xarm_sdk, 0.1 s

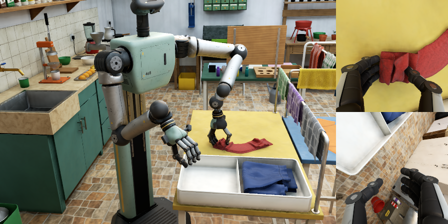R 579 -263 222, 66 0 -75, 75 0 66, 40, tips 0 -30 145, 23 28 147, 0 28 147, -23 28 147. L 354 264 23, 14 3 -99, 97 20 14, 56, tips 0 38 145, 23 -36 147, 0 -37 147, -23 -36 147. Base. Camera 1299 -1078 869, -66 65 -37, 71 70 -4
right.set_servo_cartesian([578.7, -263.3, 222.1, 138.3, 0.1, 89.9])
right.set_gripper_position(271)
right.move_thumb(0.0, -29.8, 144.8)
right.move_index(23.0, 28.0, 146.6)
right.move_middle(0.0, 28.0, 146.5)
right.move_ring(-23.0, 27.7, 146.7)
left.set_servo_cartesian([353.6, 264.2, 23.1, 171.8, 0.0, 101.6])
left.set_gripper_position(381)
left.move_thumb(0.0, 37.6, 144.9)
left.move_index(23.0, -36.1, 146.8)
left.move_middle(0.0, -36.5, 146.7)
left.move_ring(-23.0, -36.1, 146.7)
base.move(0.0, 0.0, 0.0)

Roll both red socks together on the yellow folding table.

right.set_servo_cartesian([578.8, -263.2, 222.0, 138.3, 0.0, 89.9])
right.set_gripper_position(268)
right.move_thumb(0.0, -29.9, 144.7)
right.move_index(23.0, 27.8, 146.6)
right.move_middle(0.0, 27.9, 146.5)
right.move_ring(-23.0, 27.3, 146.5)
left.set_servo_cartesian([355.6, 264.6, 22.3, 172.2, 0.0, 101.8])
left.set_gripper_position(315)
left.move_thumb(0.0, 32.8, 144.9)
left.move_index(23.0, -31.7, 146.8)
left.move_middle(0.0, -31.8, 146.7)
left.move_ring(-23.0, -31.4, 146.7)
base.move(0.1, -0.1, 0.0)
